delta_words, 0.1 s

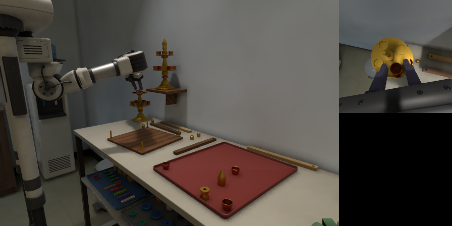R -209 155 1426, 21 87 45, 91 0 -42, 37. Base. Camera 387, 0 22 97, 100 1 0

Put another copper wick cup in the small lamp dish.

R right 4 up 36 near 14 cw 2 B500500500
